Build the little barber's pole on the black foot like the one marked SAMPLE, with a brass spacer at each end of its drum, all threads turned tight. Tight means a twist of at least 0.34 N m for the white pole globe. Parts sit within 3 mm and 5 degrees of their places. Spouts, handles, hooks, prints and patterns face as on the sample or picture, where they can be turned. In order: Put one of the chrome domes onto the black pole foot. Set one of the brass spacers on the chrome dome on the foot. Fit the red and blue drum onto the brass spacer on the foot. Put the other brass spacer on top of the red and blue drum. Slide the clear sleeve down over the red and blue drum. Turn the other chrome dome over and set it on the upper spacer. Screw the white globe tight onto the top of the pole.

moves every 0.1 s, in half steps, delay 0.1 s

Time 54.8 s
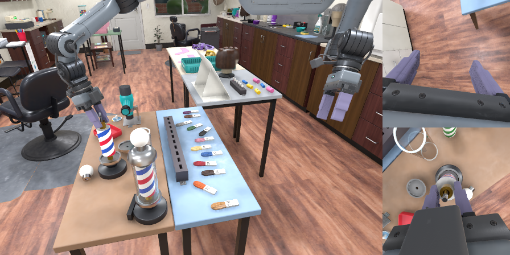C530 R414606441532594489468500405045e437503493 L596583401471588463515542589094e649557500

R500500500500500500540
R500500500500500500531
hold
hold
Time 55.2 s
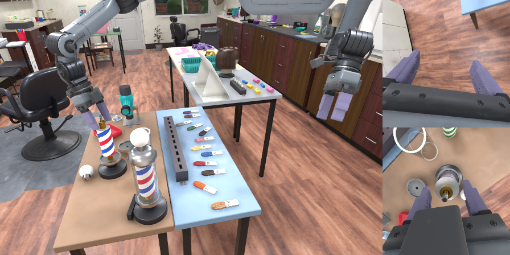C530 R414606441532594489468500405074e437503493 L596583401471588463515542589094e649557500

hold
hold
hold
R500494500
R500472500
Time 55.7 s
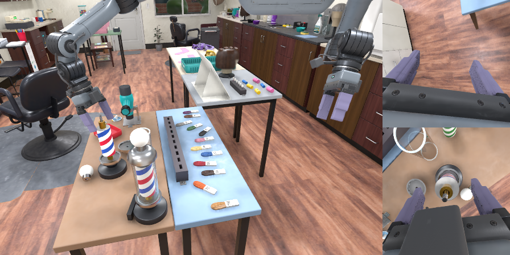C530 R414606441532594489468500405091e437503493 L596583401471588463515542589094e649557500

R505450502
R536448506
R574464509
R594502510
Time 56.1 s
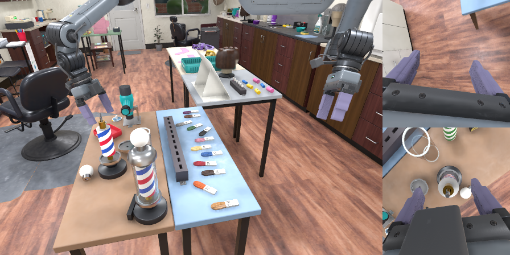C530 R417598442532594489468500405091e435494499 L596583400471588463515542589094e649557500

R594536510
R593550511
R588546511
R569536508
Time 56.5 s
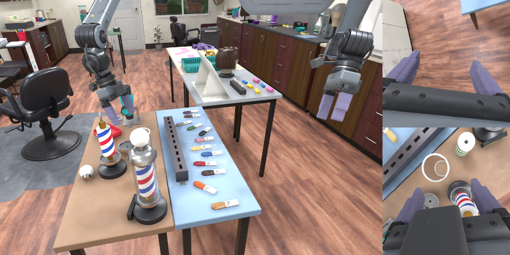C530 R437603444532594489468500405091e434486504 L596583401471588463515542589094e649557500

R548526505
R522514501
R507504501
hold
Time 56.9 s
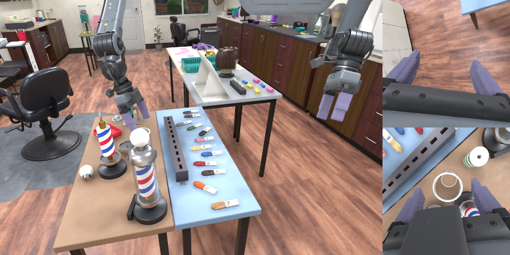C530 R449609446532594489468500405091e435488504 L596583401471588463515542589094e649557500

hold
R500522500
R500542500
R503548501
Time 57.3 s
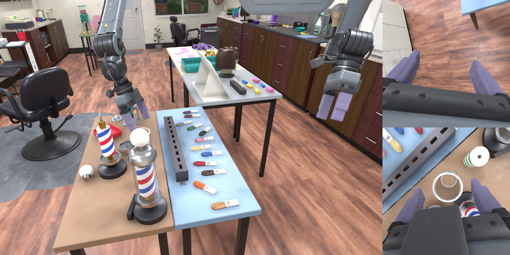C530 R448610446532594489468500405091e435490504 L596583401471588463515542589094e649557500

R500546500
R498542501
R500538500
R500532500e505526491
